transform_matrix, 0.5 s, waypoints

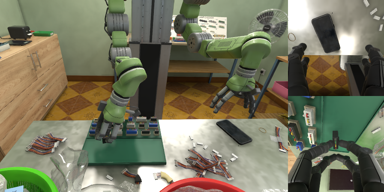R 576 -212 70, 9 -40 -91, 97 23 0, 8, tips 19 -11 145, 18 13 146, -18 5 145, -18 -4 146. L 467 302 117, 0 0 -100, 0 -100 0, 126, tips 18 74 147, 18 -74 147, -18 -74 147, -18 74 147. Base. Camera 998 -104 490, -85 6 -51, 5 100 4
right matrix: -0.211 0.973 0.095 0.576 0.888 0.231 -0.397 -0.212 -0.408 0.000 -0.913 0.070; gripper: 0.008; thumb: 0.019 -0.011 0.145; index: 0.018 0.013 0.146; middle: -0.018 0.005 0.145; ring: -0.018 -0.004 0.146
left matrix: 1.000 0.000 -0.002 0.467 0.000 -1.000 0.000 0.302 -0.002 0.000 -1.000 0.117; gripper: 0.126; thumb: 0.018 0.074 0.147; index: 0.018 -0.074 0.147; middle: -0.018 -0.074 0.147; ring: -0.018 0.074 0.147
base: 0.000 0.000 0.000

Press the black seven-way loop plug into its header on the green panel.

right matrix: -0.715 0.622 0.318 0.550 0.569 0.783 -0.252 -0.221 -0.406 0.001 -0.914 0.084; gripper: 0.000; thumb: 0.019 0.015 0.130; index: 0.018 -0.025 0.121; middle: -0.018 -0.030 0.119; ring: -0.018 0.032 0.117
left matrix: 1.000 0.000 -0.003 0.467 0.000 -1.000 0.000 0.302 -0.003 0.000 -1.000 0.117
